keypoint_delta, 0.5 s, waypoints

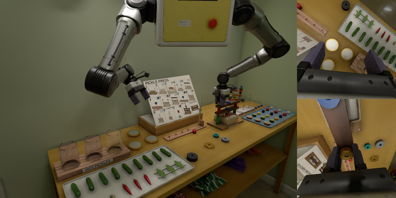R 488 416 1199, 0 100 0, 52 0 -85, 28. L -35 315 966, 52 79 -32, -50 -2 -86, 94. Base. Camera 594, 0 31 95, 100 0 0

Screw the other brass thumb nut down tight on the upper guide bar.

R499500500536500476465500524 L500500500 B500500500
